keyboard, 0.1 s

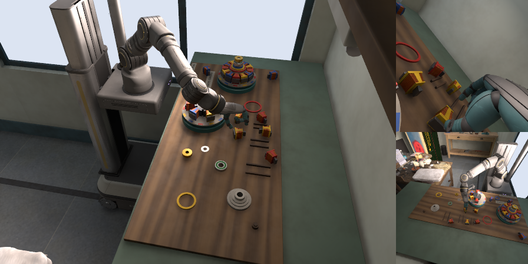R 140 690 753, 26 97 1, 97 -26 3, 26, tips 13 13 104, 13 66 106, 5 37 62. Base. Camera 765, 0 69 72, 100 0 0

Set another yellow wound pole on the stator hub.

> f7 x7 thumb 0 1 0 index 0 -2 0
